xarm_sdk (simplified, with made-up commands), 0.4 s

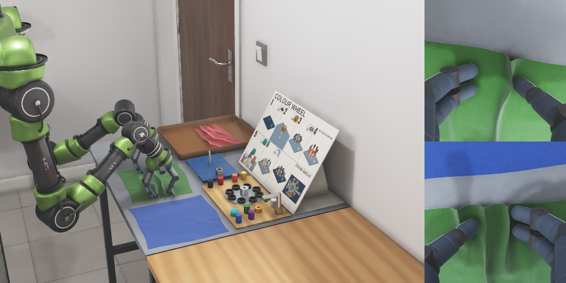R 470 -101 16, -1 0 -100, -100 5 1, 36, tips 0 -27 144, 12 26 146, -12 26 146. L 481 95 17, 0 0 -100, 100 2 0, 39, tips 0 29 145, 12 -28 147, -12 -28 147. Base. Camera 14 -1817 972, 32 86 -40, 93 -36 -2
right.set_servo_cartesian([470.5, -100.6, 16.3, 179.6, 0.1, -92.7])
right.set_gripper_position(244)
right.move_thumb(0.0, -27.3, 144.5)
right.move_index(11.5, 25.8, 145.8)
right.move_middle(-11.5, 26.3, 146.0)
left.set_servo_cartesian([481.1, 94.9, 17.1, -179.8, 0.1, 90.9])
left.set_gripper_position(266)
left.move_thumb(0.0, 28.8, 145.5)
left.move_index(11.5, -27.7, 146.6)
left.move_middle(-11.5, -27.9, 146.6)
base.move(0.0, 0.0, 0.0)

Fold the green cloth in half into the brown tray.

right.set_servo_cartesian([471.2, -100.7, 12.5, 179.3, 0.1, -92.7])
right.set_gripper_position(156)
right.move_thumb(0.0, -15.7, 141.9)
right.move_index(11.5, 17.8, 144.2)
right.move_middle(-11.5, 18.1, 144.3)
left.set_servo_cartesian([481.3, 95.4, 12.2, -179.3, 0.0, 90.9])
left.set_gripper_position(108)
left.move_thumb(0.0, 12.5, 140.2)
left.move_index(11.5, -15.4, 143.5)
left.move_middle(-11.5, -14.9, 143.5)
base.move(0.0, -0.1, 0.0)
